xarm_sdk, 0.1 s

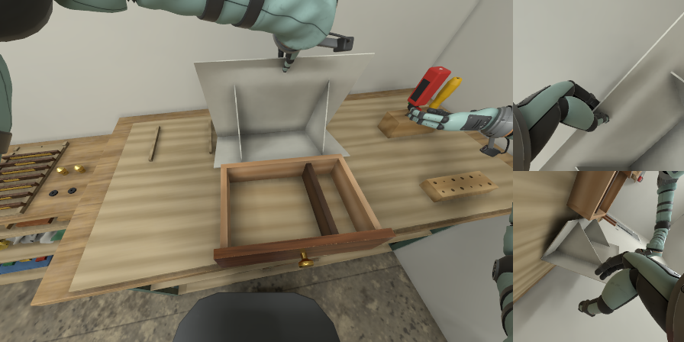R 569 -432 195, 92 29 -25, -28 96 6, 52, tips 13 7 104, 18 71 105, 4 72 105. L 628 -72 284, 34 2 -94, -94 -4 -34, 0, tips 13 -35 103, 17 -43 105, 3 -43 105. Base. Head 0 42. Camera 171 -3 469, 61 0 -79, 0 -100 0
right.set_servo_cartesian([569.1, -431.8, 195.4, 166.6, 75.2, -176.5])
right.set_gripper_position(546)
right.move_thumb(12.7, 7.0, 104.4)
right.move_index(17.6, 71.4, 105.3)
right.move_middle(3.7, 71.5, 105.1)
left.set_servo_cartesian([627.9, -71.5, 284.3, -159.9, 0.0, -87.4])
left.set_gripper_position(0)
left.move_thumb(13.3, -34.5, 103.3)
left.move_index(17.5, -43.3, 104.7)
left.move_middle(3.4, -43.0, 104.8)
base.move(0.0, 0.0, 0.0)
head.move(-0.1, 42.0)

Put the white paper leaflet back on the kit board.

right.set_servo_cartesian([569.4, -431.5, 195.4, 166.7, 75.2, -176.4])
right.move_thumb(12.7, 6.8, 104.4)
right.move_index(17.5, 71.6, 105.3)
right.move_middle(3.7, 71.7, 105.1)
left.set_servo_cartesian([612.8, -73.6, 279.0, -156.9, 0.4, -87.4])
left.set_gripper_position(5)
left.move_thumb(17.9, -71.4, 76.5)
left.move_index(15.3, -17.0, 87.4)
left.move_middle(4.5, -29.7, 96.8)
